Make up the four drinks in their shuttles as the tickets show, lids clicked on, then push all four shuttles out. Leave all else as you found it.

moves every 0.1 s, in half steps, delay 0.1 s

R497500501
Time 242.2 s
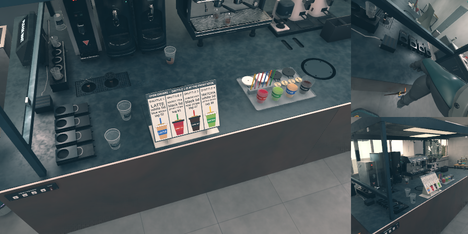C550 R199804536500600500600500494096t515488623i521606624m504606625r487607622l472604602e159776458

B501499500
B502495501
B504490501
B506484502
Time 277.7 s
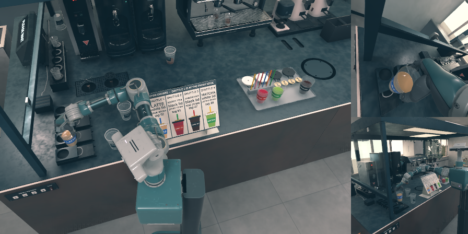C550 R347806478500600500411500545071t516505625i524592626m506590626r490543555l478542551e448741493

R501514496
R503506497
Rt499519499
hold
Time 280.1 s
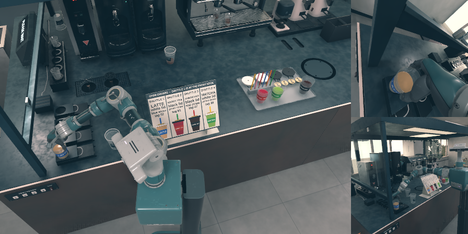C550 R331827471500600500411500545071t515505625i524592626m506590626r490543555l478542551e426744483

Rt502518499m500491499
Rt501509500i500496500m500496499
Rt499500500i500501500m500500501
R503496497t499499500m500501500
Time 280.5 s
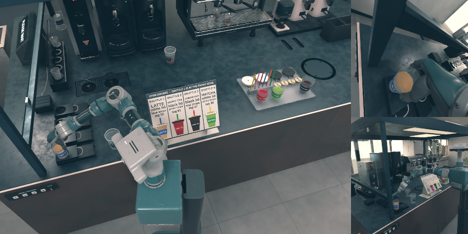C550 R331827471500600500411500545072t515505625i524593626m506590625r490543555l478542551e426744483

Rt500499500i500502500m500502500
Rt500499500i500501500
R503494499t500498501i500502501m500503500
R503476499t500490500i499506500m500510500r500499502l500499501
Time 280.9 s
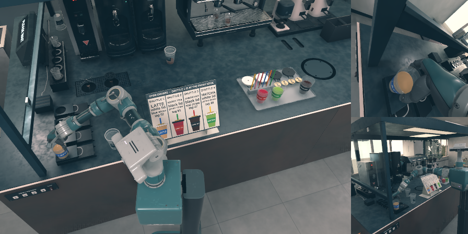C550 R331827471500600500411500545078t515501624i524596626m506593625r490543555l478542551e427744483

R503454497t500484497i499507499m500513500r500498506l501497503
R505432498t500486496i499509497r500498505l501498506
R509418499500502500500t500494498i500505498r500498507l501499504e516472508
R516414508t500499500i500502499l500500502e526468511
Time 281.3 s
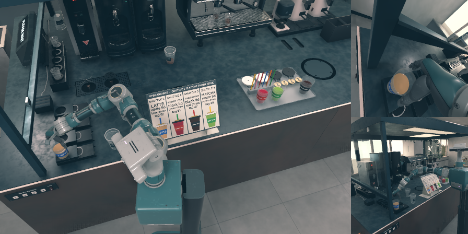C550 R331816471499600500411500545096t515486622i523605624m506605626r490541561l479540555e430740485

R525416513501502498500t500502501r500499504l500500502e533480516
R535424521501504498500e542488519
R540432525500506500500r500500502
R537448521500506500500l500500502
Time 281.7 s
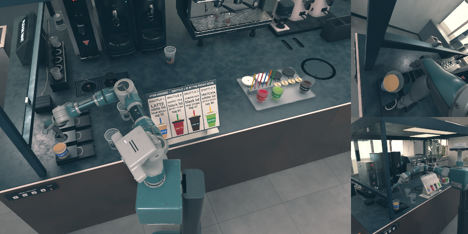C550 R336800474500600500412500547096t515487623i523606624m506606626r490540565l478540557e437736488

R528462516
R514480507501502498500
R506494500
Rl501499501
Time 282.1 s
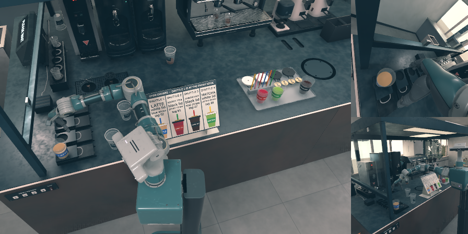C550 R341792479500600500413500550096t515488623i523606624m506606626r490540566l478540559e443736491

hold
hold
hold
hold
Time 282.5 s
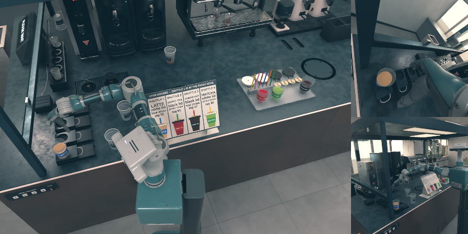C550 R341792479500600500414500550096t515488623i523606624m506606626r490540566l479539560e443736491

hold
hold
hold
hold
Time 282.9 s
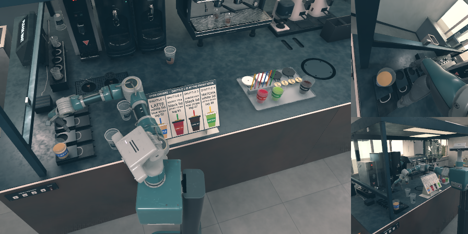C550 R341792479500600500414500550096t515488623i523606624m506606626r490540566l479539560e443736491

hold
hold
B500499499
B498497494
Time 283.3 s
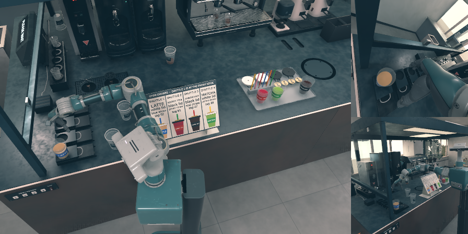C550 R341792479500600500414500550096t515488623i523606624m506606626r490540566l479539560e443736491

R503498499 B496494487
B494490479
B492486471
B489482463
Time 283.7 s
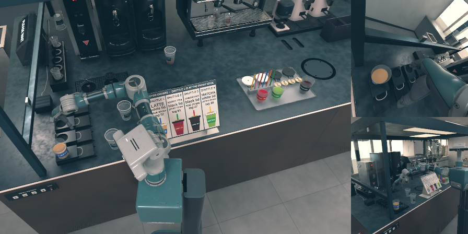C550 R346792486501600500415500553096t515488623i523606624m506606626r490540566l479539560e449736495

B487478455
B485475449
B483473443
B481471437
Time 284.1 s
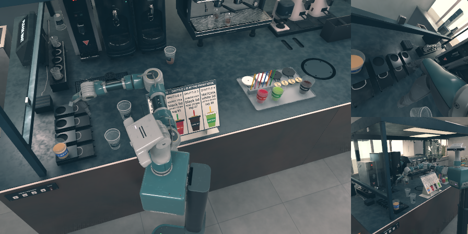C550 R372792517500600500424500565096t515488623i523606624m506606626r490540566l479539560e479736511

B479468432
B478466427
B476465424
B475464421
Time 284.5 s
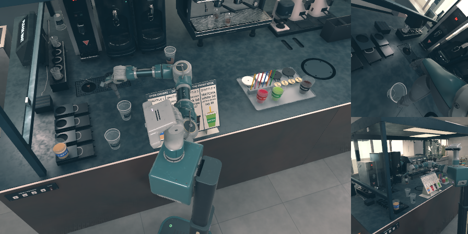C550 R415792551500600500440500580096t515488623i523606624m506606626r490540566l479539560e519736524

B475462419
B475461417
B474461417
B474462418
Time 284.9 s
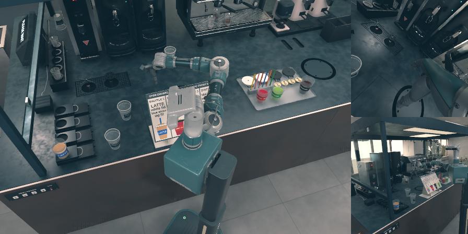C550 R473792580500600500461500592096t515488623i523606624m506606626r490540566l479539560e568736528

B475463419
B476463420
B476464423
B477466427
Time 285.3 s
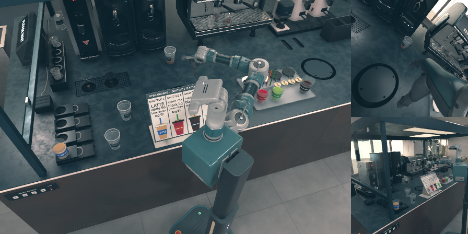C550 R536792593500600500485500599096t515488623i523606624m506606626r490540566l479539560e615736519

B479468431
B481470435
B483472441
B485475448
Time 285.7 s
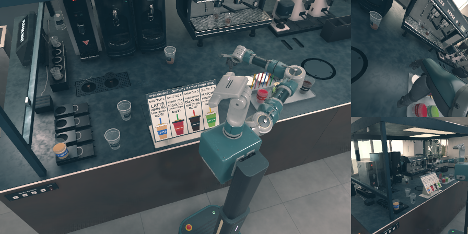C550 R585792592500600500503500600096t515488623i523606624m506606626r490540566l479539560e643736508

B487478454
B488481461
B491485469
B493489477
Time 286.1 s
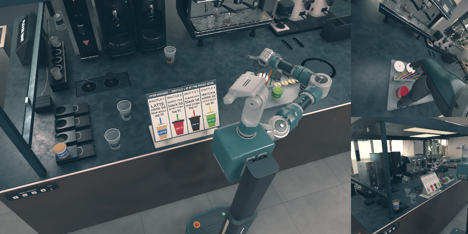C550 R625792585500600500519500598096t515488623i523606624m506606626r490540566l479539560e671736492

B496493484
B498496492
hold
hold
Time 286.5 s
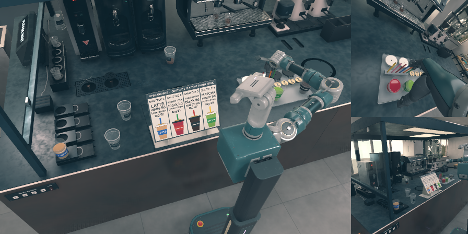C550 R635792582500600500523500597096t515488623i523606624m506606626r490540566l479539560e676736489

hold
hold
hold
hold
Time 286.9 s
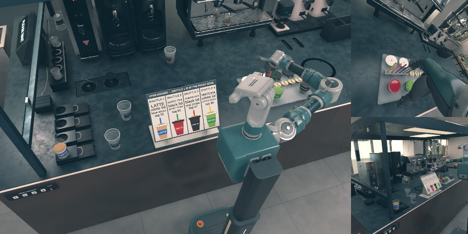C550 R634792582500600500522500597096t515488623i523606624m506606626r490540566l479539560e676736488

hold
hold
hold
hold
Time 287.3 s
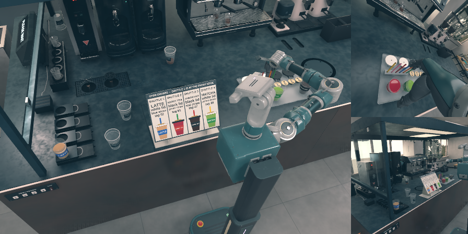C550 R635792582500600500522500597096t515488623i523606624m506606626r490540566l479539560e676736488

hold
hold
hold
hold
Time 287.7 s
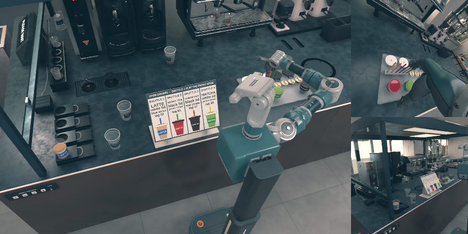C550 R635792582500600500522500597096t515488623i523606624m506606626r490540566l479539560e676736488

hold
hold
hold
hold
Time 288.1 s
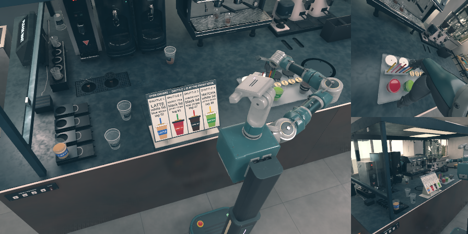C550 R635792582500600500523500597096t515488623i523606624m506606626r490540566l479539560e676736488

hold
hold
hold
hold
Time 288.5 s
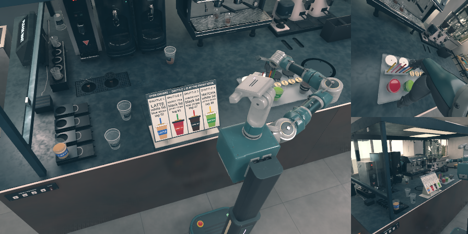C550 R635792582500600500523500597096t515488623i523606624m506606626r490540566l479539560e676736488

R506518500500506500500t500502501i500499501m500499500
R517542506500510500500t500501501
R524566510500514500500
R524578510502514501500
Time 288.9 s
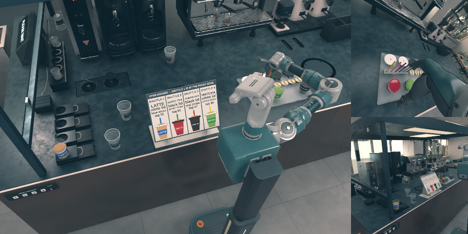C550 R636797583500600499526501597096t515489623i523606624m506605625r490540566l479539560e675737489

R519582507502510501500
R514576503502506501500e488512517
R508558501e488508515
R503540499
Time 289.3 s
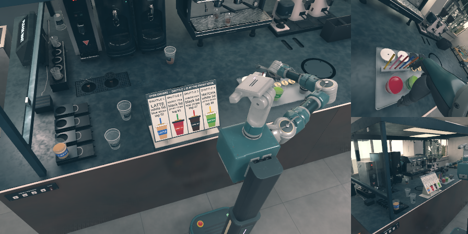C550 R641814585499600500534500594096t515489623i523605625m506605625r490540566l479539560e674741492

R501528496
R501518498
R499508497
hold
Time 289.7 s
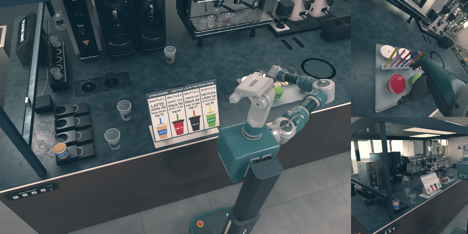C550 R642821585499600500534500594096t515489623i523605625m506605625r490540566l479539560e672742493

hold
R499498497
hold
hold
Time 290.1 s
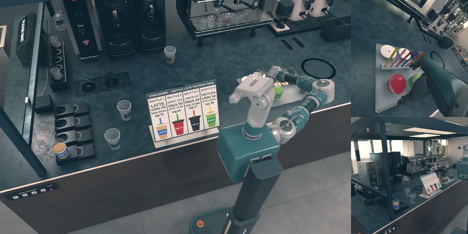C550 R642822585499600500534500594096t515489623i523605625m506605625r490540566l479539560e672742493

hold
R496518501499502497500t500499500i501501500m500501500
R493538502e488524515
R495548502t500499500
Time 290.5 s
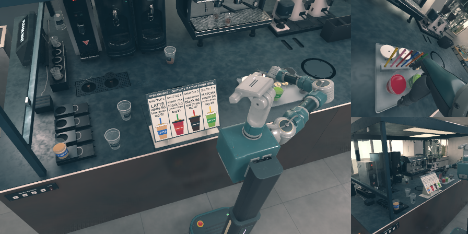C550 R642823586500600500534500594096t515489623i523605625m506605625r490540566l479539560e672743494

R500544500
R499530497
R498520495
R499510496
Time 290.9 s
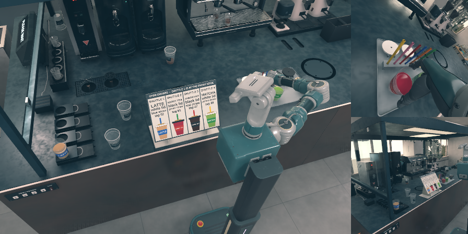C550 R641833586500600499534500594096t515488623i524604625m506606626r490540566l479539560e669748497

hold
Ri500502499
hold
hold
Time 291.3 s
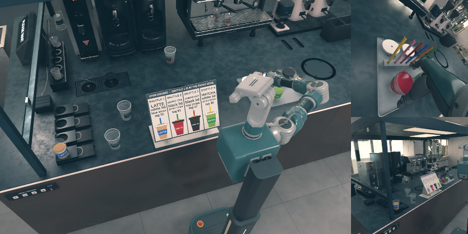C550 R641834586500600500534500594096t515488623i524604625m506606626r490540566l479539560e669748497

Ri499503499
Rt500505502i500501500m500495500
Rt500511502m500489500
Rt500511501m500489500
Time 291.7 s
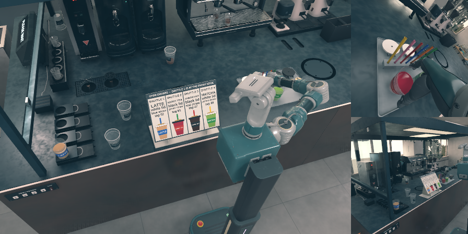C550 R641834586500600500534500594096t515490624i524605625m506603626r490540566l479539560e669748497

Rt500504501i500501500m500489500
Rt500496500m500488500
Rm500488500
Rt500506501i500498501m500501500
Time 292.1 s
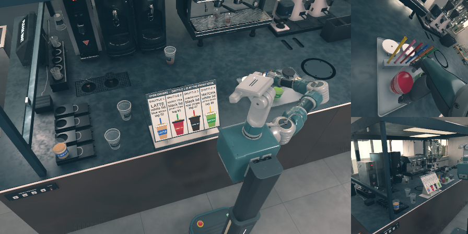C550 R641834586500600500534500594091t515492624i524605625m506591626r490540566l479539560e669748497

R497498497t500520502i500495501m500500499r500500497l500501498
Rt500527502i500491502m500496499l501500497
Ri499491502m500491499r500500497
R499486497t500515500i499490503m500485499r500500497l501500497
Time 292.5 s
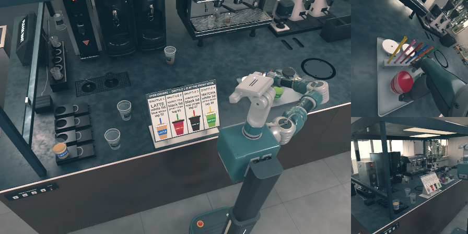C550 R641834586500600500534500594078t515504626i524601626m506593625r490540564l479539558e669748497

R499466497r500500497
R499440497r500500497l500500498
R498416495t500515500m500489499r500500497l500500498
R498398495e515472480
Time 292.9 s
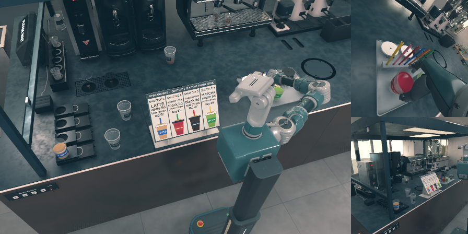C550 R641826587500600500535500594076t515503625i523599627m506589626r490540561l479539555e672745494

R498392495t501516500r500501497l500501498e512470483
R498390495e509474486
R496388494500498500500e510476484
R492390487500494500500r499501499l500501498e510478484
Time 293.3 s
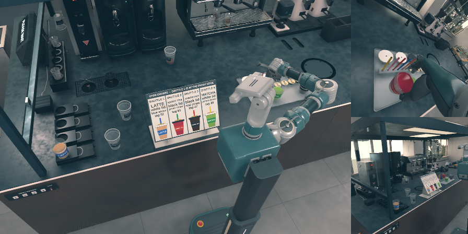C550 R641806586500600500535500594075t515504625i523599627m506589626r490540558l479540553e674740491

R484392478500488500500e510480484
R481406470500484500500e514488479
R479428469500480500500i500493501r500501499l500501499e510490484
R483456475500484500500
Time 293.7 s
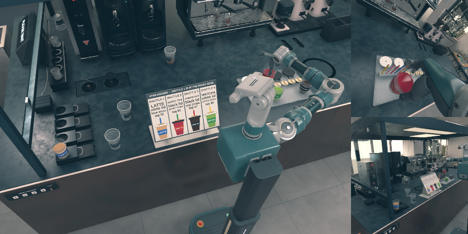C550 R639783583500600501527499596075t515504625i523599627m506589626r490541557l478541551e677736487

hold
Rt500516500i500496501r500502499
hold
R497496497
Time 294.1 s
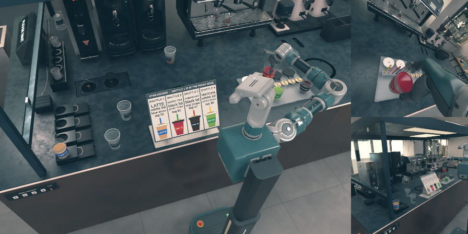C550 R637778580500600500520500598074t516504625i523596627m506589626r490542556l478542551e678736485

hold
hold
R497496497
R497496497
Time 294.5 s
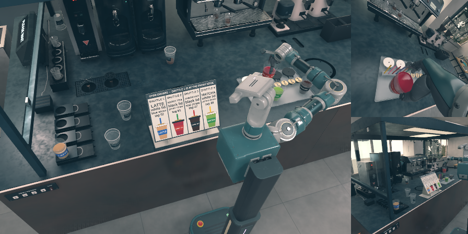C550 R637778580500600500520500598074t515504625i524598627m506589626r490543556l478542550e678736485

R497496497
hold
hold
B501501502
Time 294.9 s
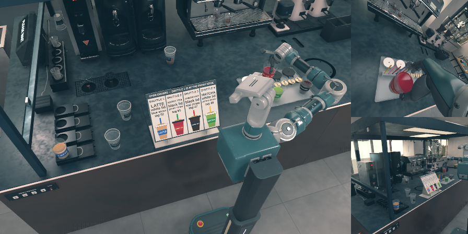C550 R637778580500600500520500598074t515504625i524598627m506589626r490543556l478542550e678736486

B503505508
B506510517
B510516526
B513521534
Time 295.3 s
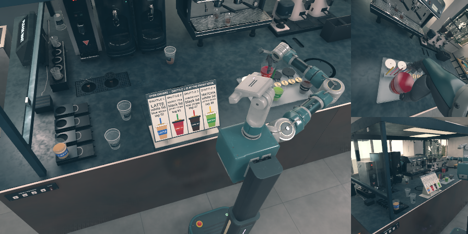C550 R631778582500600500518500598074t515504625i524598627m506589626r490543556l478542550e674736489

B516526542
B519530550
B521534556
B522538562
